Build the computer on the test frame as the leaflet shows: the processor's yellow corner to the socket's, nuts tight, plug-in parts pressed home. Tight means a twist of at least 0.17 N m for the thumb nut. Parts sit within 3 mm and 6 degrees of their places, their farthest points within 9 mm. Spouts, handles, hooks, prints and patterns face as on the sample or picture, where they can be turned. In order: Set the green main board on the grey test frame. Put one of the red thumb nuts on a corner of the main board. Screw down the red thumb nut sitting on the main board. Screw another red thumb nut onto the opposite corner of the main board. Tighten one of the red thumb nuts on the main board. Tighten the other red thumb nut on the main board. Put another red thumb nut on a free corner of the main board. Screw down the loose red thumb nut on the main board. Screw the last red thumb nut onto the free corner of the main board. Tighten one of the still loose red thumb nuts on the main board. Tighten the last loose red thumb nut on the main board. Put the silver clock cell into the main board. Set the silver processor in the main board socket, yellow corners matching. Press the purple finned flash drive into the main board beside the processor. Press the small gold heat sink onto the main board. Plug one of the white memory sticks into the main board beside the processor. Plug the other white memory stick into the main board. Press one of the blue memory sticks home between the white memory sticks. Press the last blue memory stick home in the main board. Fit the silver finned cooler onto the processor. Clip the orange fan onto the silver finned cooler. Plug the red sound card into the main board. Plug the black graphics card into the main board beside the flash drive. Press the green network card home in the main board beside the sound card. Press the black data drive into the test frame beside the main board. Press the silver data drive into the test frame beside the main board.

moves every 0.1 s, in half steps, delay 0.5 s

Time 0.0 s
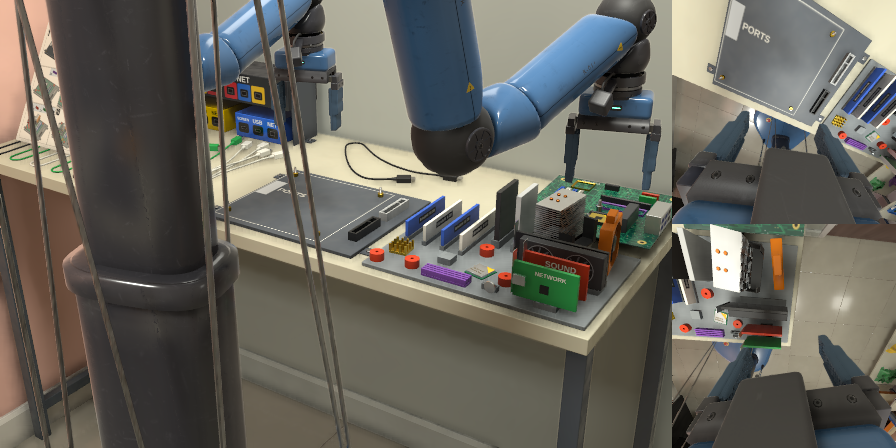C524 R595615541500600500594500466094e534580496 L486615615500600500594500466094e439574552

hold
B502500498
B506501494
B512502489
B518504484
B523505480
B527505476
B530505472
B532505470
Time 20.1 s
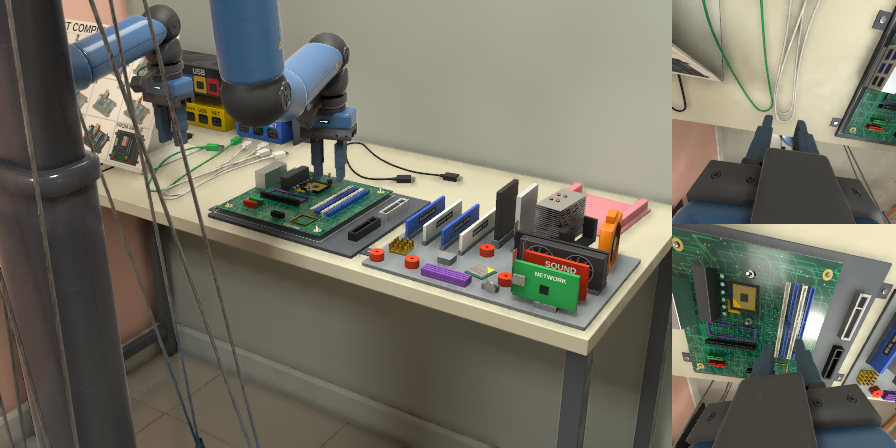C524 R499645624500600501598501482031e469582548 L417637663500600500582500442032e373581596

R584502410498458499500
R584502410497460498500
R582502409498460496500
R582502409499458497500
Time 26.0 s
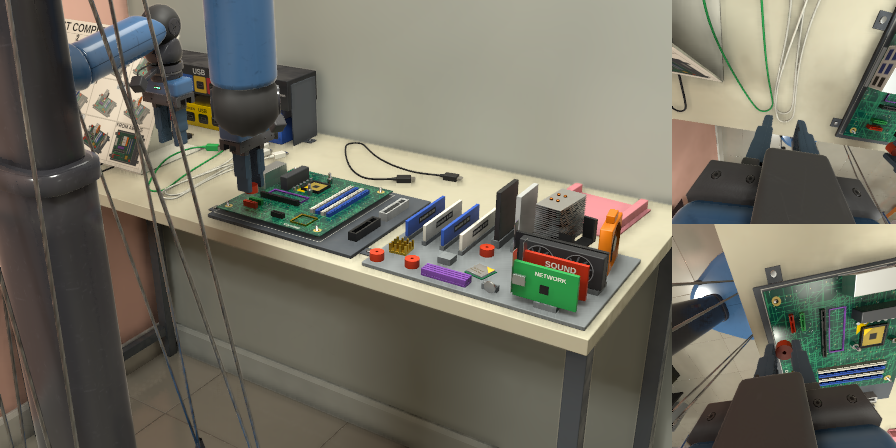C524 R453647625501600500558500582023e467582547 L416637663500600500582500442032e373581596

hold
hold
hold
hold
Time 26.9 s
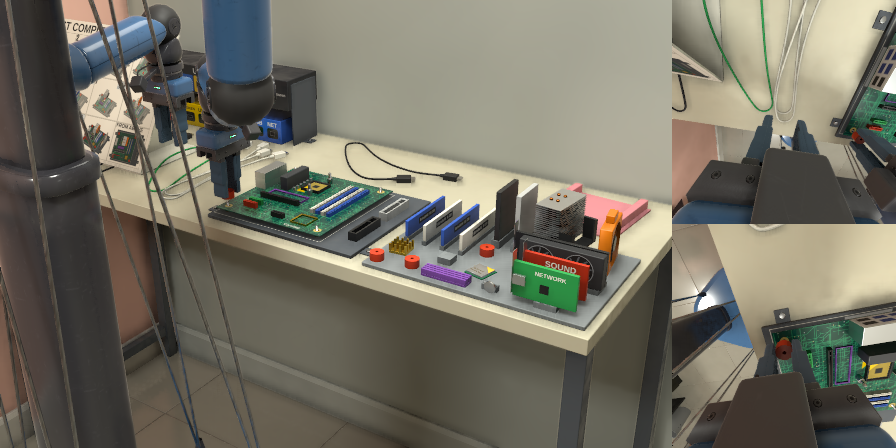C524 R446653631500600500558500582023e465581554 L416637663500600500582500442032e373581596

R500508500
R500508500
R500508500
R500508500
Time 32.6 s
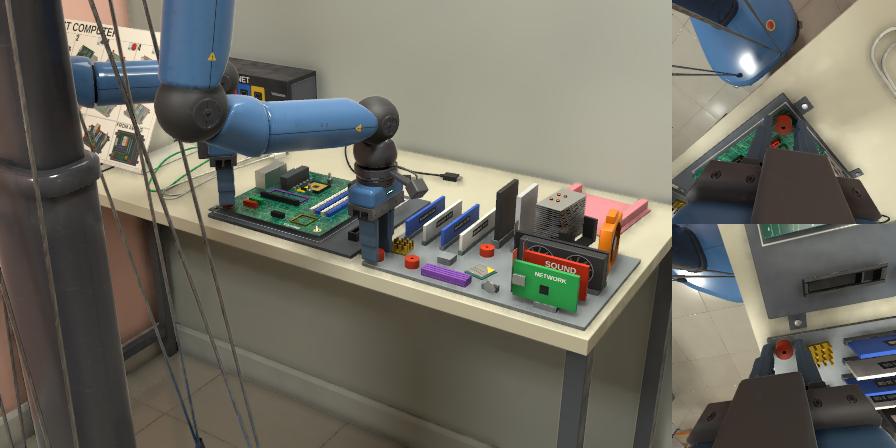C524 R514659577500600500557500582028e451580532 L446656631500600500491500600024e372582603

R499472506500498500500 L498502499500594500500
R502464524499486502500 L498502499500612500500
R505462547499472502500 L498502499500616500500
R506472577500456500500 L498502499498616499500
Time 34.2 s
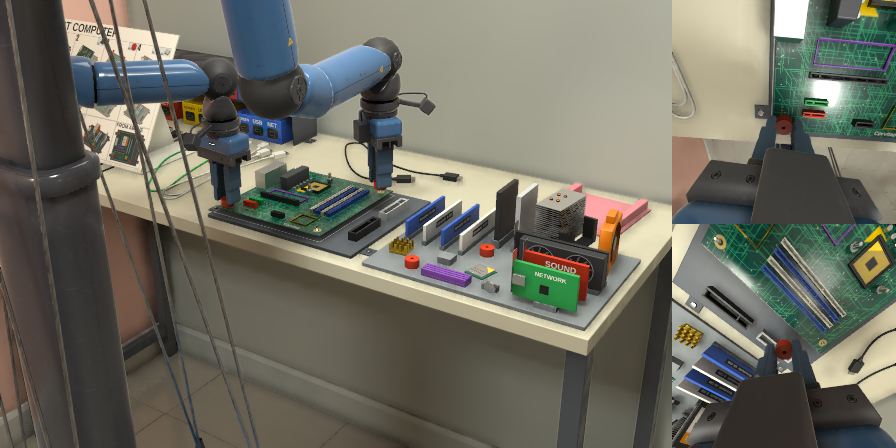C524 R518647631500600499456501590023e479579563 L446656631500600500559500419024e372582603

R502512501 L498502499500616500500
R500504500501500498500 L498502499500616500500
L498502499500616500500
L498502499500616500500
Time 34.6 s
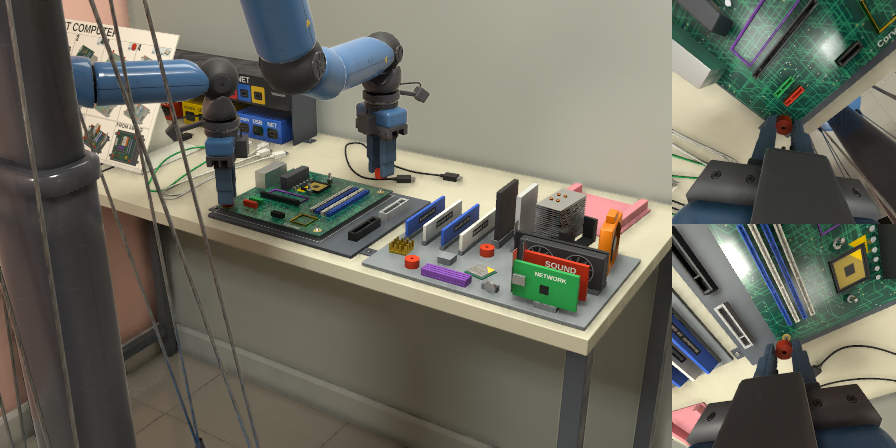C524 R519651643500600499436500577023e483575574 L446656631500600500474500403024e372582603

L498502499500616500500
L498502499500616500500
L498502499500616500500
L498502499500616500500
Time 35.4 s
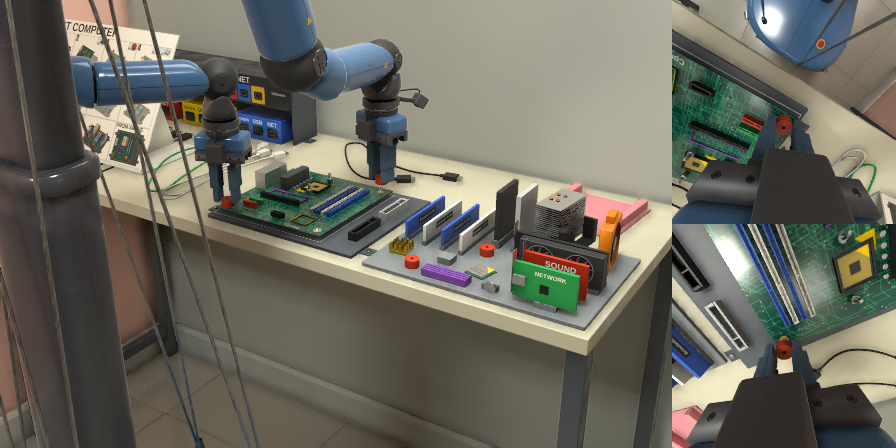C524 R519652644500600500436500577023e483575575 L446656631500600500411500547024e372582603

L498502499500500500500
hold
hold
R498504499
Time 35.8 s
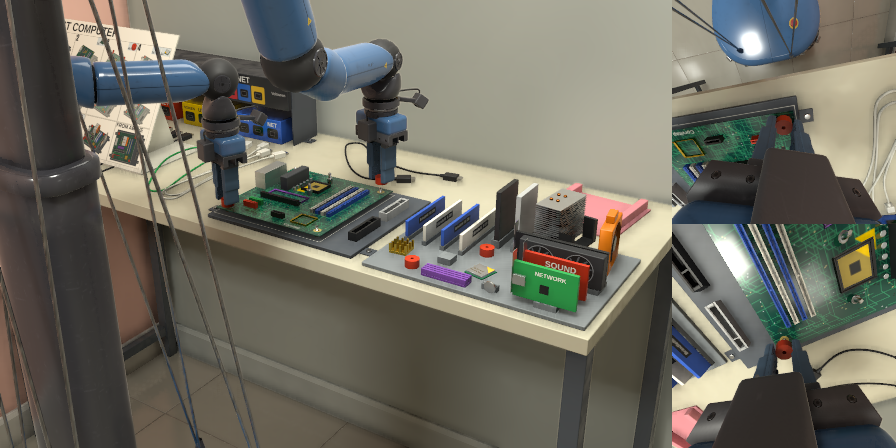C524 R519652644500600500436500577023e483575575 L446656631500600500446500584024e372582603

R497506498502498501500
R498506499
R500508500
R500508500
R500508500
R500508500
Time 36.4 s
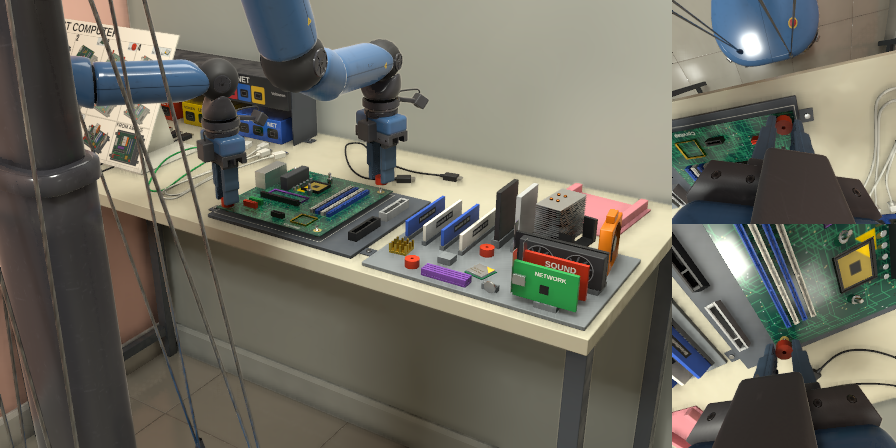C524 R519653643500600500436500577023e483575574 L446656631500600500447500584024e372582603

R500508500
R500506500
R501504498
hold
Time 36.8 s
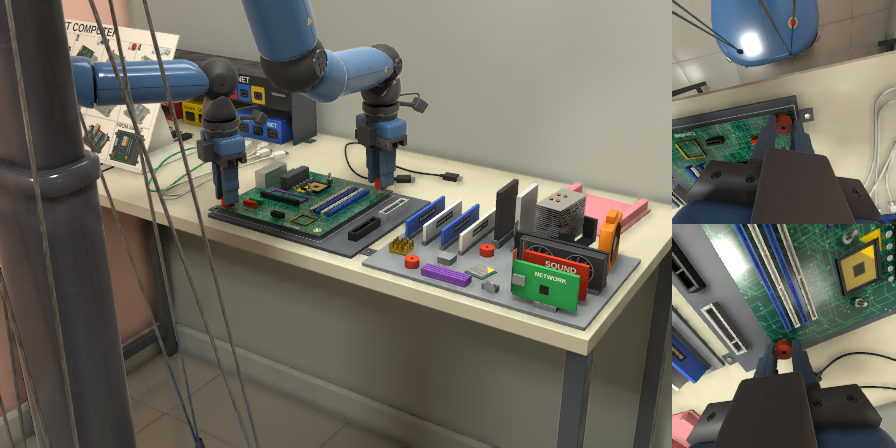C524 R519655643500600500435500576023e484575575 L446656631500600500447500585024e372582603

hold
L498502499500498500510
L498502499500498500505
hold
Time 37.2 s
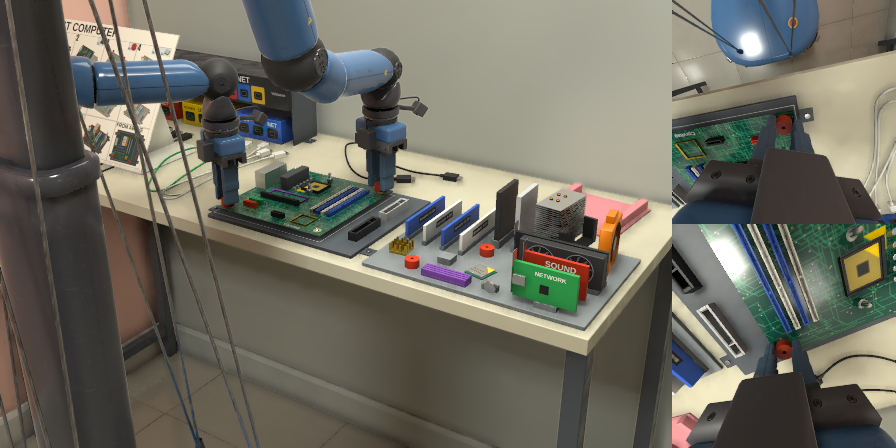C524 R519656644500600500435500576023e484575575 L446656631500600500446500584024e372582603

hold
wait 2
R501502498500526500500 L502498501500474500500
R501502498499572502500 L503492499500426500500
R501502498499604502500 L501492498500394500500
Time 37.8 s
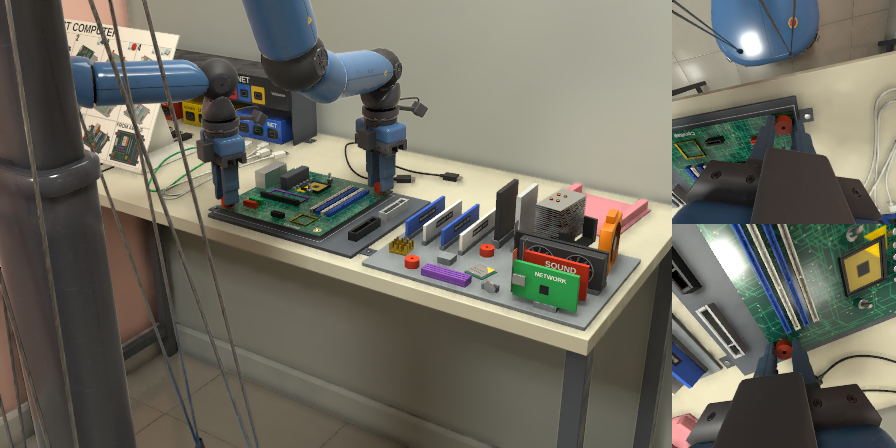C524 R519656644500600500435500576023e484575575 L445656631500600500446500584032e372582603

R501502498500614500500 L500496500499386502500
R501502498500614500500 L500498500499384502500
R499502497499614502500 L502500501500384500500
R500502496499614502500 L500500500500384500500
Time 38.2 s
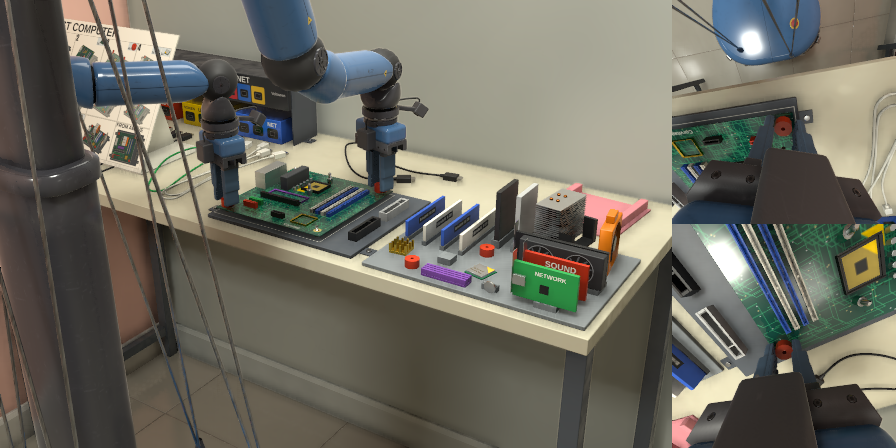C524 R519656644500600500448500586023e484575575 L446656631500600500433500574029e372582603

R500502496499614502500 L500500500500384500500
R499502497499614502500 L501500498502386501500
R499502497499614502500 L501500498502384501500
R499502497499614502500 L501498498500384500500
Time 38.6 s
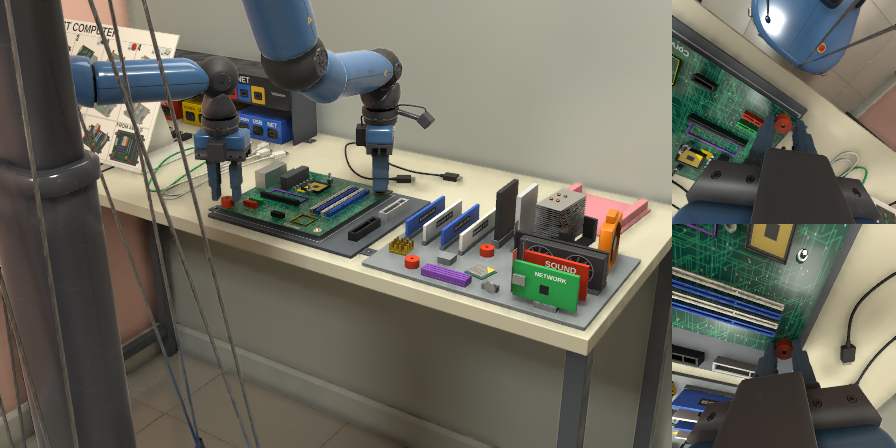C524 R519656644500600500531500595023e484575575 L446655631500600499400500496029e372582603

R499502497499614502500 L500500500500384500500
R499502497499612502500 L500500500500384500500
R499502497499612502500 L500500500500384500500
R499502497501614503500 L500500500500384500500
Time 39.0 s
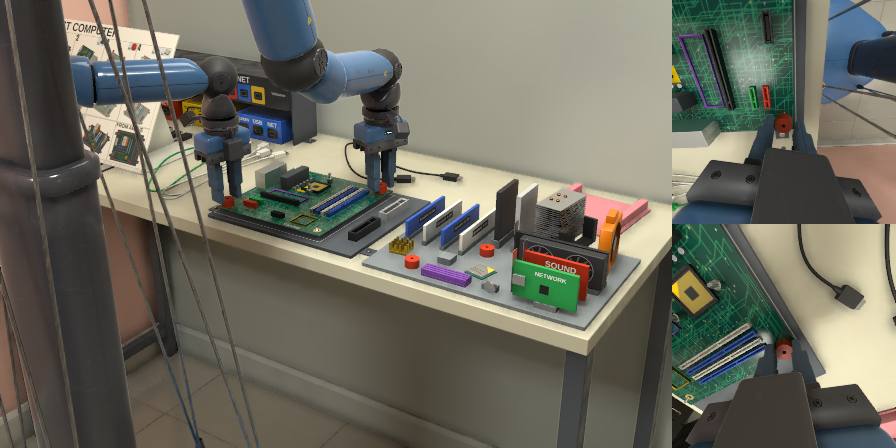C524 R519656643500600501593500537023e484575575 L446655631500600500441500420029e372582603

R499502497501614503500 L500500500500384500500
R498502499501612503500 L501498498500384500500
R498502499501612503500 L501498498500386500500
R498502499501614503500 L500500500500386500500
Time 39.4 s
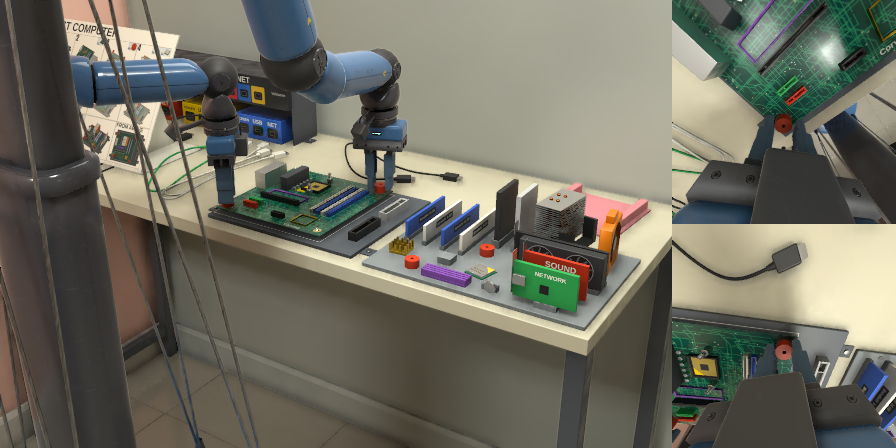C524 R519656643501600500588500452023e483575575 L446655631500600500526500403029e372582603

R498502499501614503500 L500500500500384500500
R498502499502614501500 L500500500500384500500
R498502499500614500500 L500500500500384500500
R500502500500612500500 L500500500500384500500
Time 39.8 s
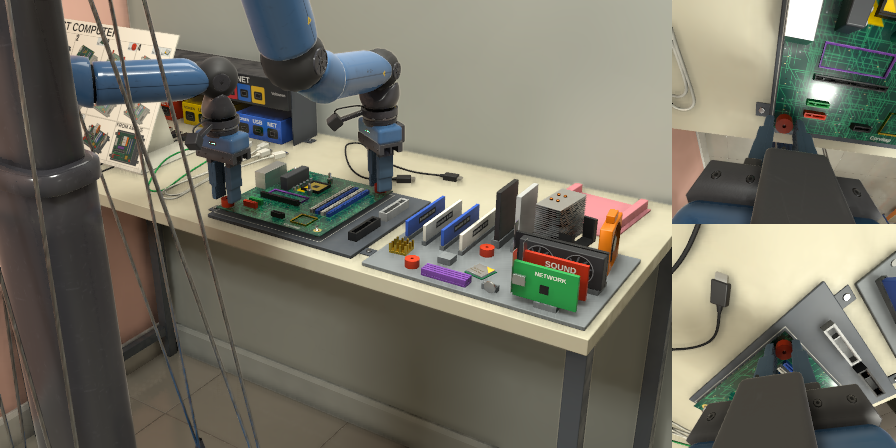C524 R519656644501600500520500402023e484575575 L446655631500600500591500459029e372582603

R500502500500614500500 L500498500500384500500
R501502498500614500500 L500500500500384500500
R501502498500612500500 L500504500500384500500
R501502498500586500500 L500506500500410500500
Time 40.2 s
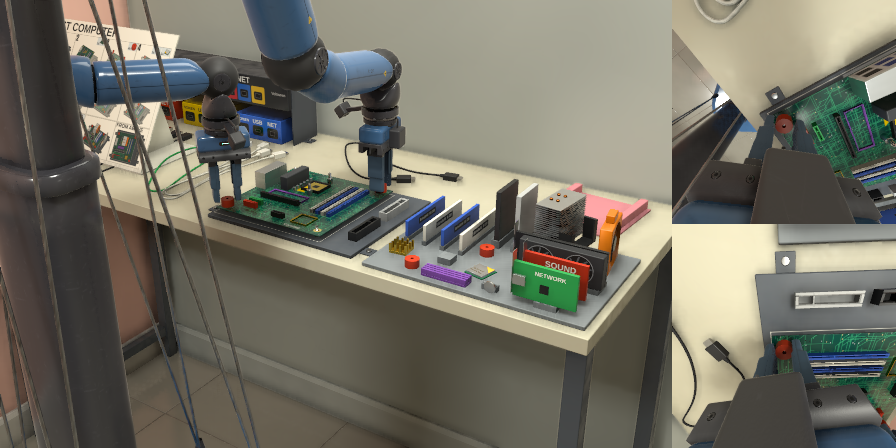C524 R519656644500600500437500422023e484575575 L446655631500600500589500545029e372582603

R500502500500542500500 L501504498500458500500
L501500498
hold
hold
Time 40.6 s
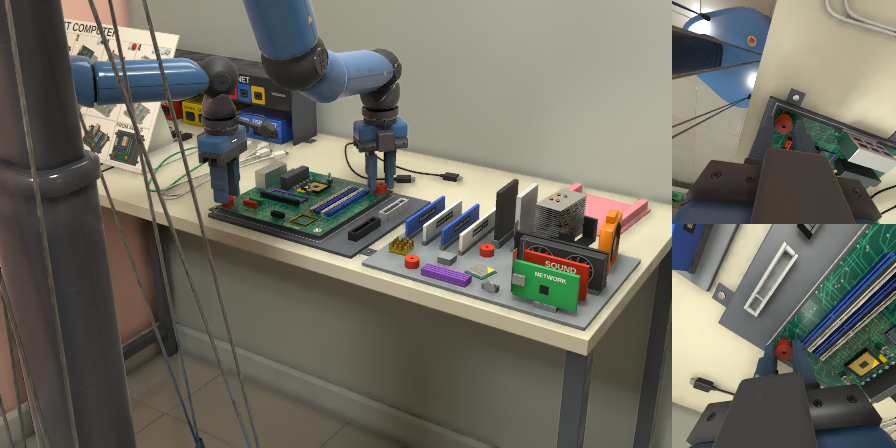C524 R519657644500600500400500498023e484575575 L446655631500600500520500598029e372582603

R500502500500500500510 L500500500500500500487
R501502498500500500505
hold
hold
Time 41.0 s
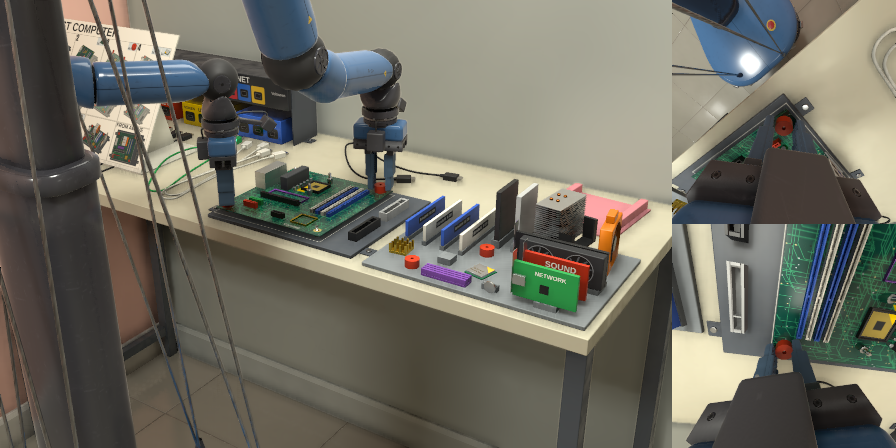C524 R519657644500600500404500527023e484575576 L446656631500600500490500600029e372582603

hold
R500500500
R500496500502474501500 L500500500500526500500
R500490500502430501500 L500500500500574500500
R500490500500400500500 L500500500500606500500
R498494499501392498500 L501500498500614500500
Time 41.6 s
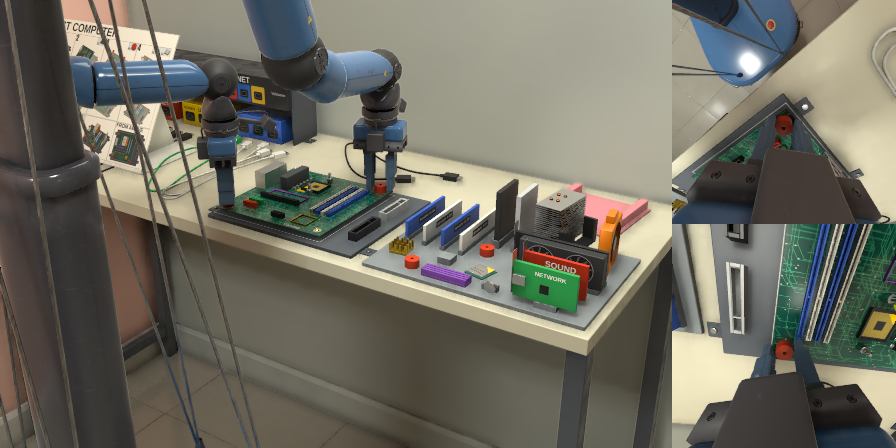C524 R519657643500600500404500527029e484575575 L446656631500600500490500600024e372582603

R500498500501392498500 L501500498500616500500
R501500498500394500500 L501500498500616500500
R501500498500392500500 L501500498500616500500
R500500500500392500500 L499500497498616499500
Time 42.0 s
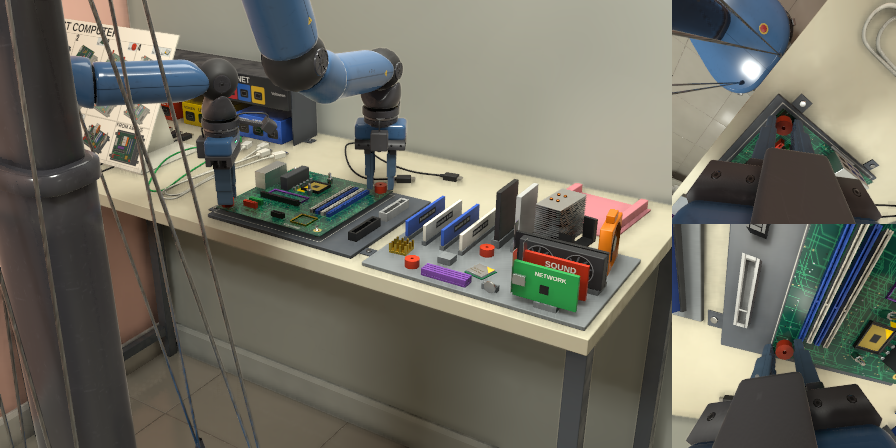C524 R519655643499600500400499492028e484575575 L446656631500600500528500596024e372582603

R500500500500392500500 L499500497498616499500
R500498500500392500500 L499500497500616500500
R498498499500392500500 L499500497498616499500
R498498499501394498500 L499500497498616499500
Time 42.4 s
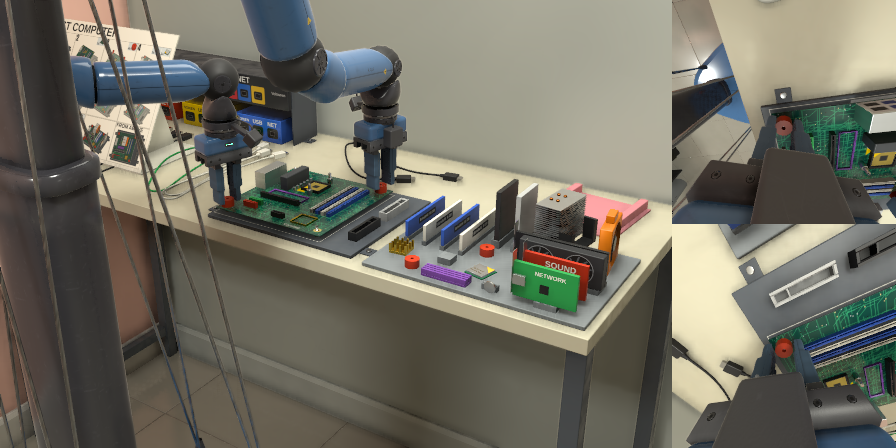C524 R519655643499600500438500421028e484575575 L446656631500600500592500539024e372582604

R501500498501392498500 L498500499498616499500
R500500500500392500500 L498500499498616499500
R500500500500392500500 L498500499498616499500
R500498500500392500500 L498500499498616499500
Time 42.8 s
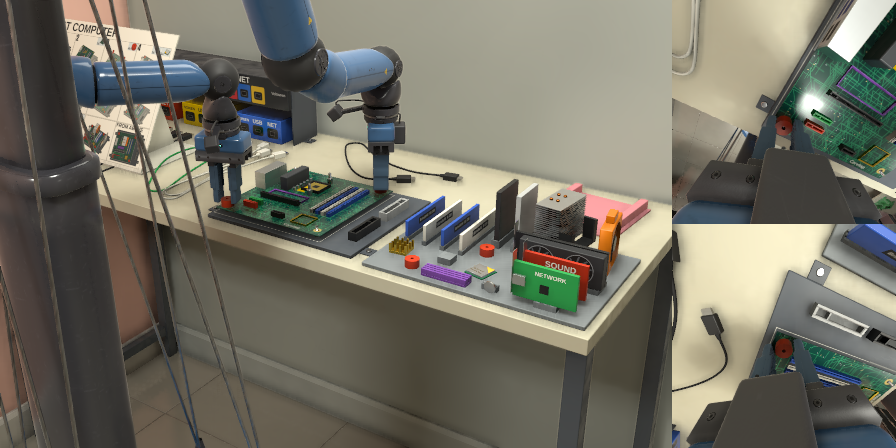C524 R519655643499600500517500401028e484575575 L446656631500600500588500453024e373582604

R498498499500392500500 L498500499498616499500
R498500499500392500500 L498500499498616499500
R500500500500392500500 L498500499500616500500
R500498500500394500500 L498500499500616500500
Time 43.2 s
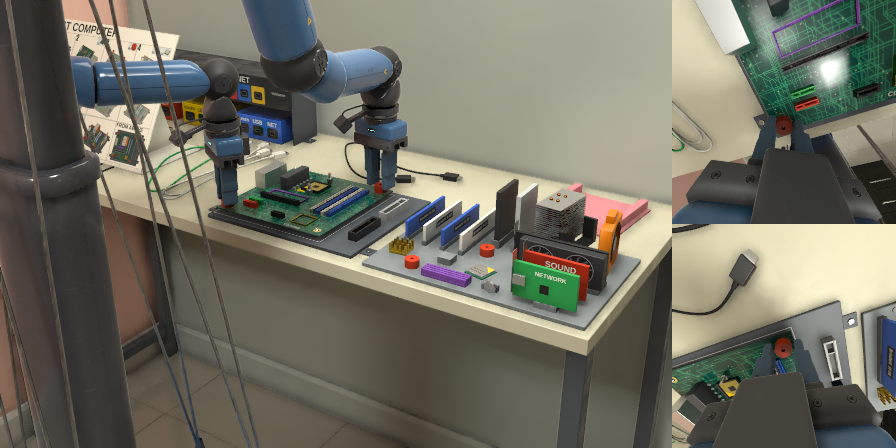C524 R519655643500600500584500446028e484575575 L446656631500600500518500402024e372582603

R500500500500394500500 L498500499500616500500
R500500500501392498500 L498500499500616500500
R500498500501392498500 L500500500500616500500
R498498499500392500500 L500500500500616500500
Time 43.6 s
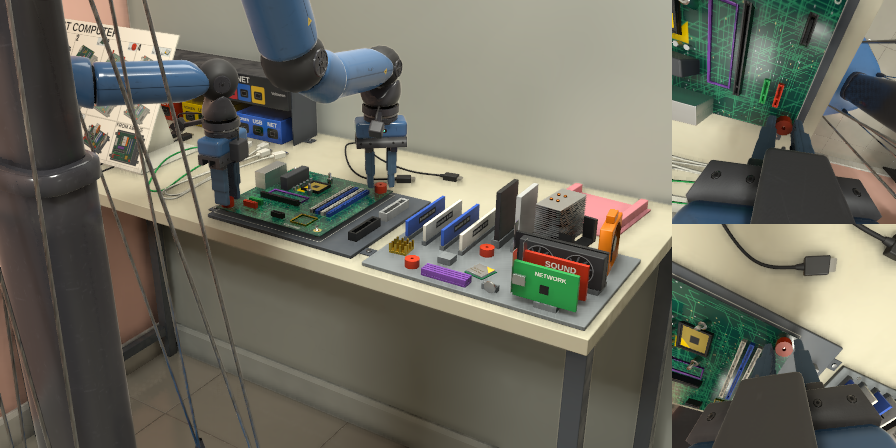C524 R519655643499600500597501526028e484575575 L446656631500600500435500424024e372582603

R498500499500392500500 L500500500500616500500
R500500500500394500500 L500500500500616500500
R500502500500392500500 L500500500500588500500
R500504500502392501500 L500500500500542500500
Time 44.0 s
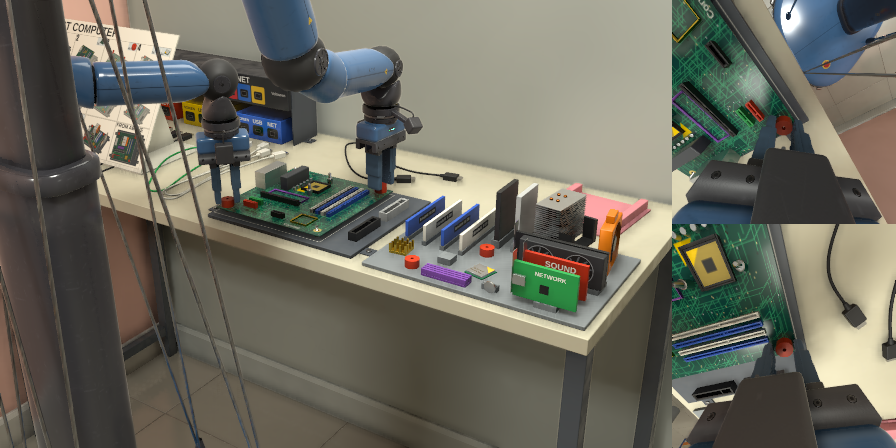C524 R519655643500600500546500589028e484575575 L446656631500600500400500504024e372582603

R500504500502418501500
R500502500500462500500
hold
R500500500
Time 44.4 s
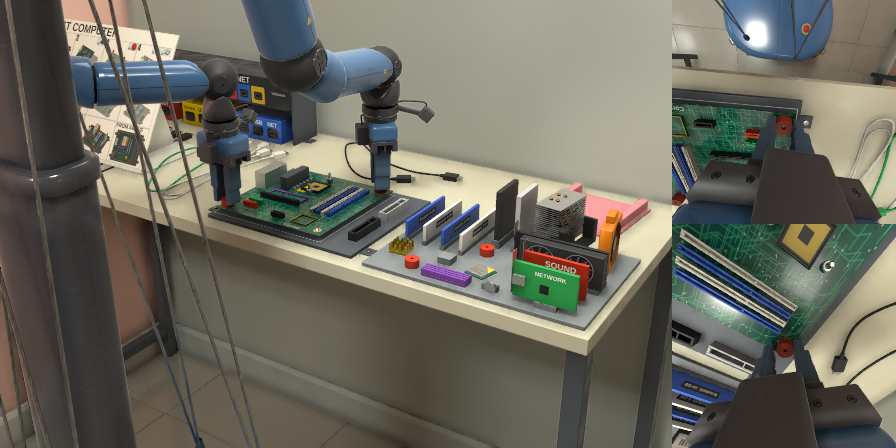C524 R519655643500600500466500594028e484575575 L446656631500600500438500578024e372582603

R500500500501500498500
hold
R500500500500500500500
R500500500499500502487 L500500500500500500510
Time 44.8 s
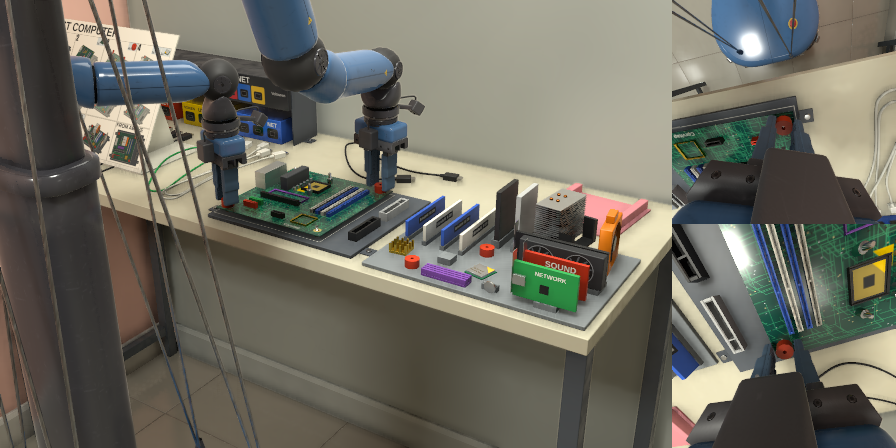C524 R519656643499600500426500567028e484575575 L446656631500600500446500584024e372582603

L500500500500500500505
hold
hold
hold
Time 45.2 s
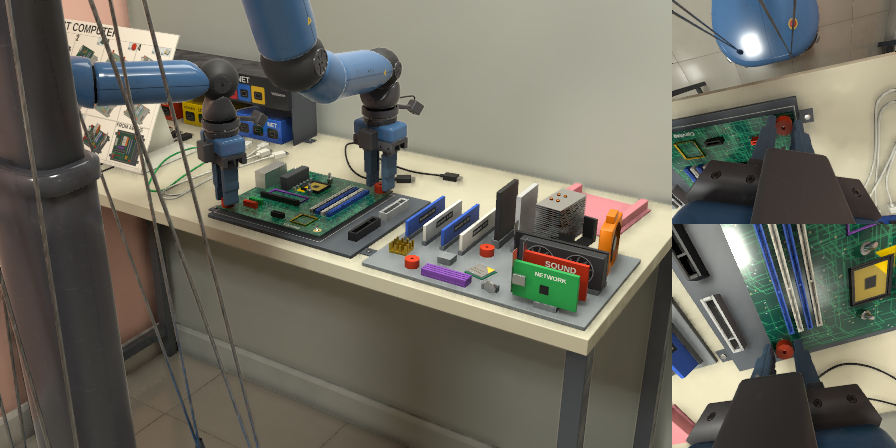C524 R519656643500600500426500567028e484575575 L446656631500600500446500584024e372582603

hold
R501498498500526500500 L500496500500474500500
R501498498500574500500 L500494500500426500500
R501498498500606500500 L500494500500394500500
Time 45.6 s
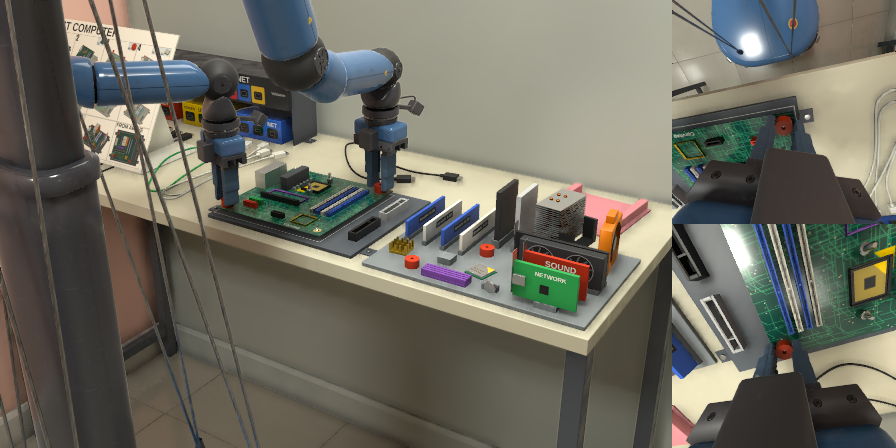C524 R519656643499600500426499567024e484575575 L446656631500600500446500584029e372582603

R501498498500616500500 L499496497500386500500
R501498498500616500500 L499500497500384500500
R501498498500616500500 L501500498500384500500
R501498498499616502500 L500500500502384501500
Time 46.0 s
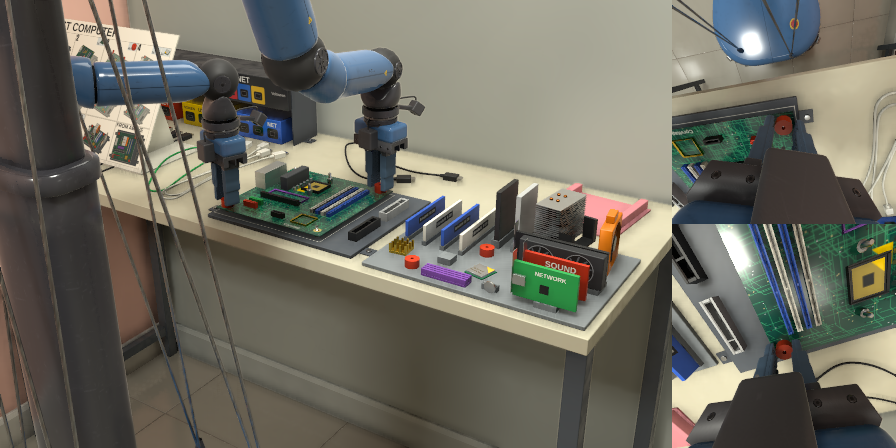C524 R519656643499600500438499578023e484575575 L446656631500600500433500574029e372582603

R501498498499616502500 L500500500501384503500
R501498498497618501500 L501498498500384500500
R502498497497618501500 L500498500500384500500
R500498496499616502500 L498500499500386500500
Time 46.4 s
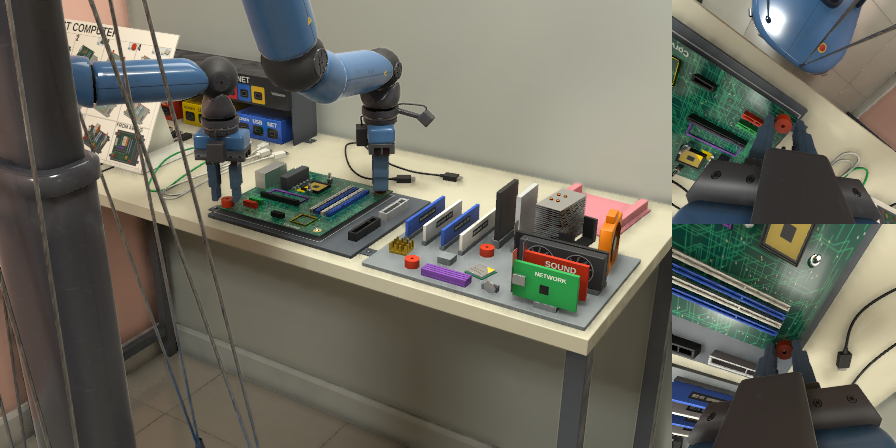C524 R519656644500600501520500598023e484575575 L446655631500600500400500496029e372582603

R500498496499616502500 L500500500500384500500
R500498496499616502500 L501500498500384500500
R499498497499616502500 L499500497500384500500
R499498497499616502500 L499498497500384500500
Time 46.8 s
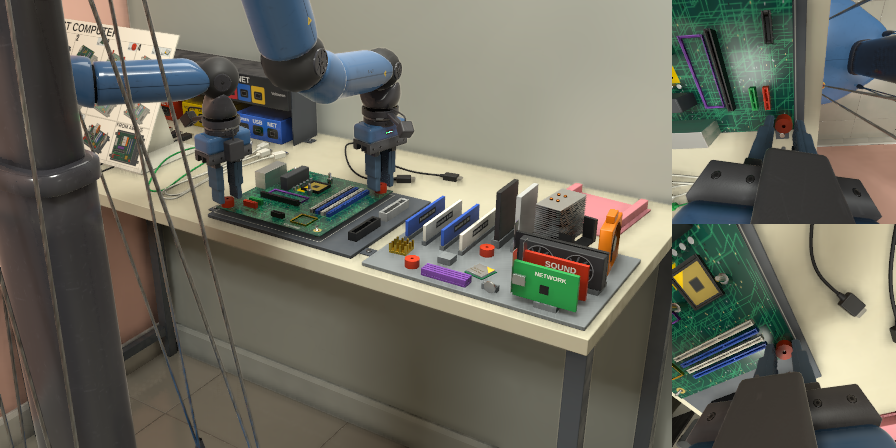C524 R519656644500600501589500545023e484575575 L446655631500600500441500419029e372582603

R499498497501618503500 L500498500500384500500
R499498497501616503500 L500500500500384500500
R499498497501616503500 L500500500500384500500
R499498497501616503500 L499498497500384500500
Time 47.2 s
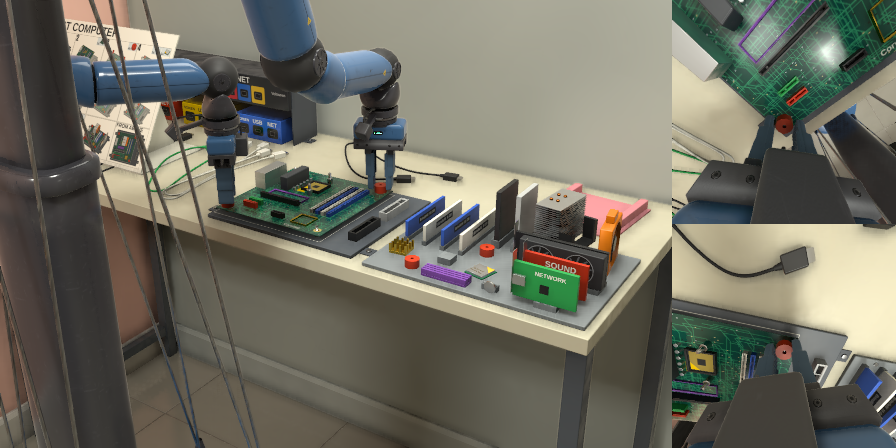C524 R519656644501600500591500459023e483575575 L446655631500600500526500403029e372582603

R499498497501616503500 L499498497500384500500
R499498497500616500500 L498500499500384500500
R498498499500616500500 L500500500500384500500
R498498499500616500500 L500500500500384500500
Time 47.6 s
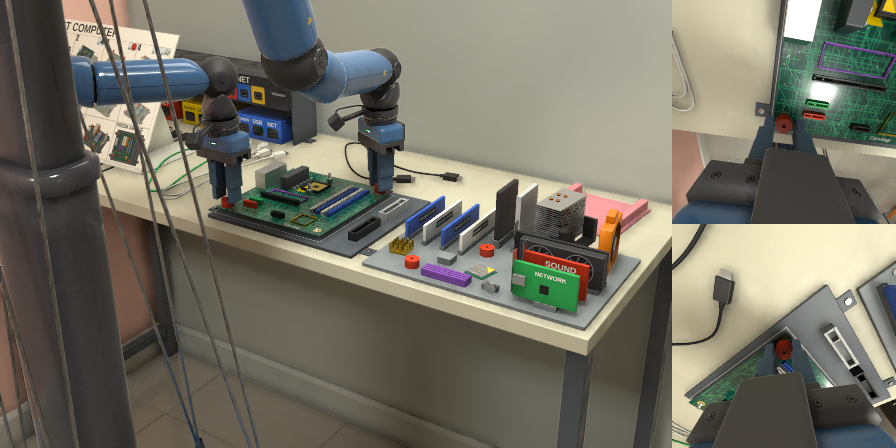C524 R519656644500600500525500403023e484575575 L446655631500600500591500460029e372582603

R498498499500616500500 L500500500500384500500
R498498499500616500500 L498500499500384500500
R500498500499616502500 L499504497500384500500
R500498500499590502500 L501504498500412500500
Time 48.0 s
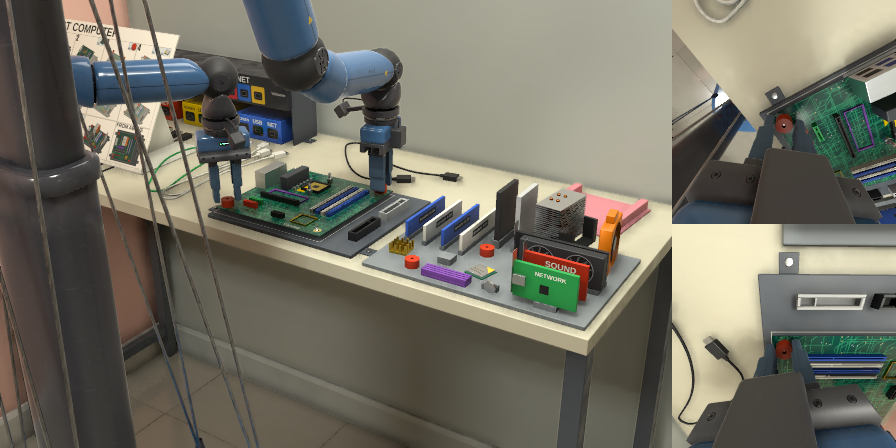C524 R519656643500600500440500420023e484575575 L446655631500600500589500546029e372582603

R500498500500542500500 L500502500500460500500
hold
hold
hold
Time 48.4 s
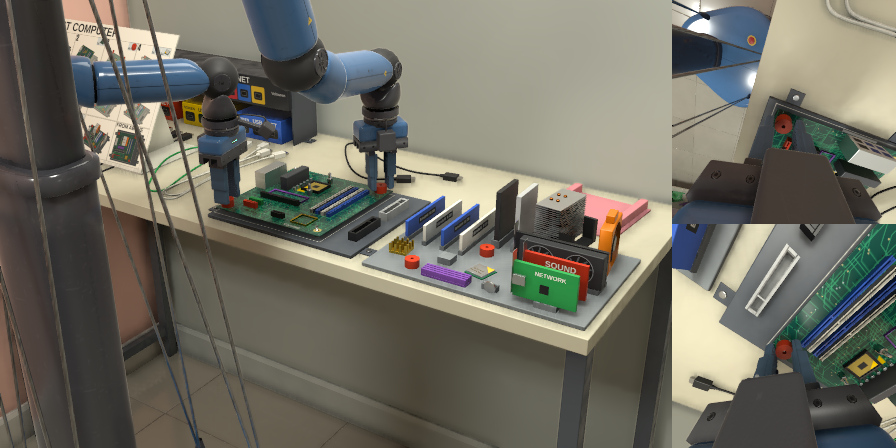C524 R519656643500600500400500497023e484575575 L446656631500600500520500598029e372582603

R500498500500500500510 L500500500500500500487
R500498500500500500505
hold
hold
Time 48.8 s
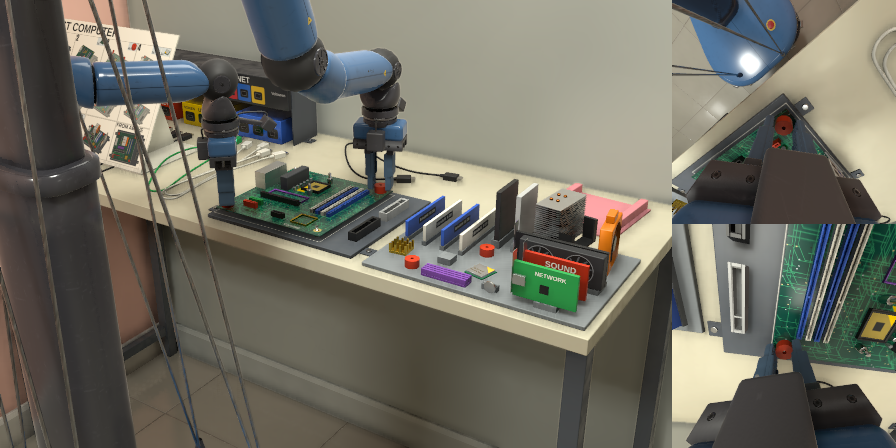C524 R519656643500600500404500526023e484575575 L446656631500600500491500600029e372582603

hold
hold
R501498498500474500500 L500498500500526500500
R501496498500430500500 L500498500500574500500
R498494499500402500500 L500498500500606500500
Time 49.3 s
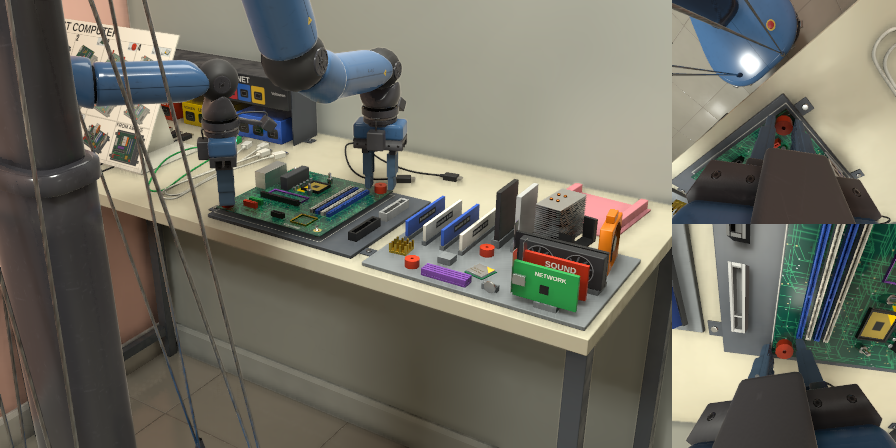C524 R519656643500600500404500526030e484575575 L446656631500600500491500600024e372582603

R498496499500394500500 L500498500500614500500
R500498500500394500500 L500498500500614500500
R500500500500394500500 L498498499500616500500
R500500500500392500500 L498498499500616500500
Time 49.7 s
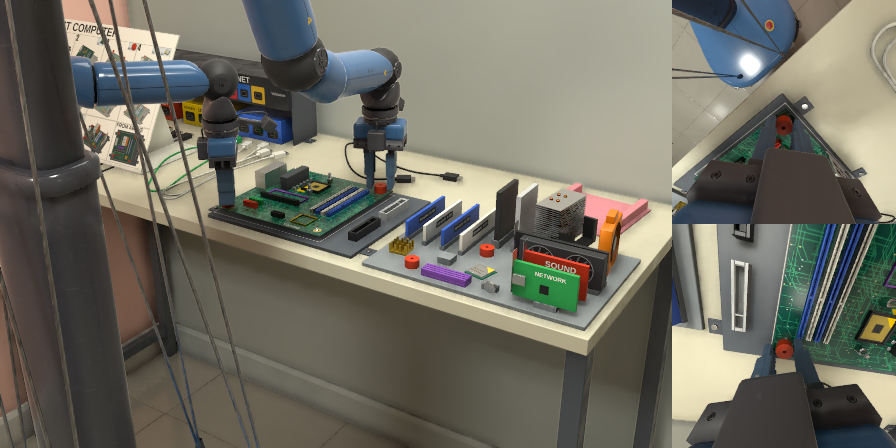C524 R519656643500600500401500511028e484575575 L446656631500600500507500600024e372582603

R500500500500392500500 L499498497500616500500
R500498500500392500500 L499498497500616500500
R498498499500392500500 L498498499498616499500
R498498499500392500500 L498498499498616499500
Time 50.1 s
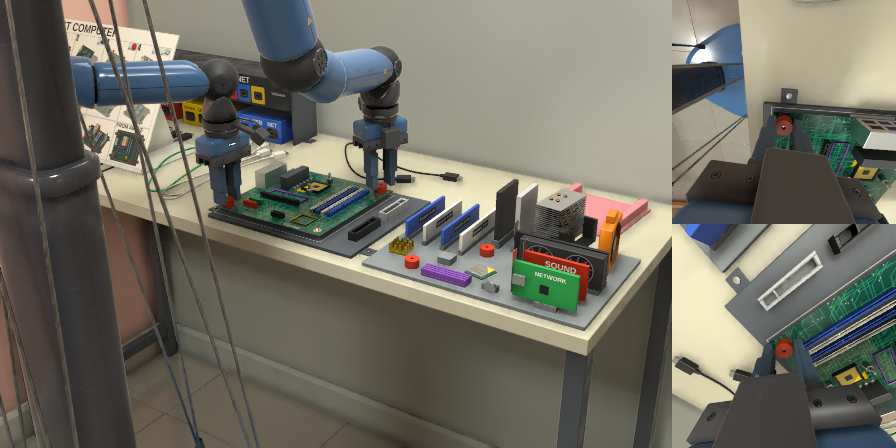C524 R519655643500600500424500435028e484575575 L446656631500600500581500559024e372582603

R499500497500392500500 L498498499500616500500
R500500500500392500500 L498498499500616500500
R500500500500392500500 L498498499498616499500
R500498500502394501500 L498498499498616499500
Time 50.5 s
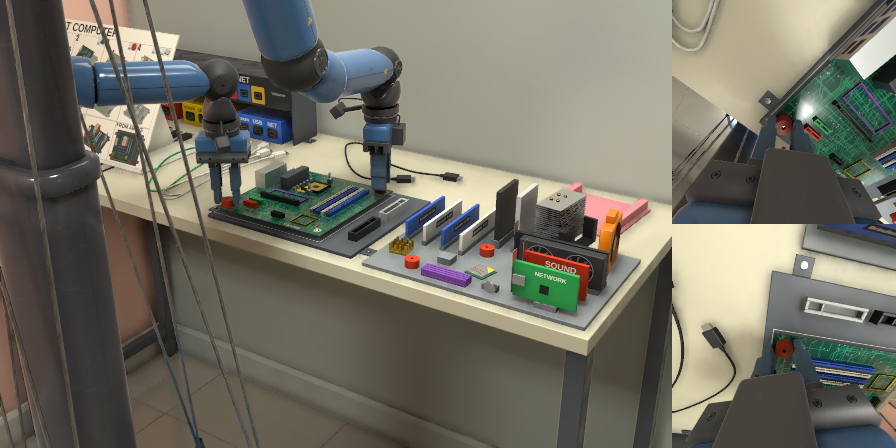C524 R519655643500600500497500400028e484575575 L446656631500600500596500473024e372582603

R498498499500394500500 L498498499498616499500
R498498499501392498500 L498498499500616500500
R500500500500392500500 L498498499500616500500
R500500500500392500500 L498498499500616500500
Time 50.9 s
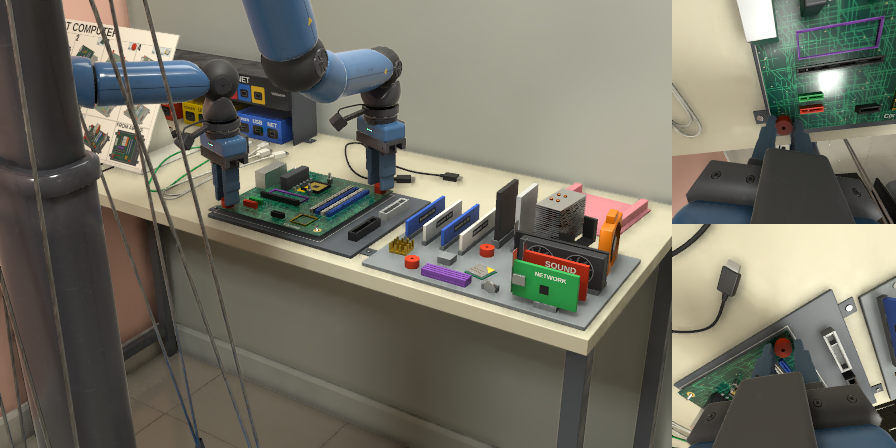C524 R519655643500600500572500430028e484575575 L446656631500600500540500408024e372582603

R500498500501392498500 L498498499500616500500
R498498499501394498500 L498498499500616500500
R498500499500394500500 L498498499500614500500
R498500499500392500500 L498498499500614500500
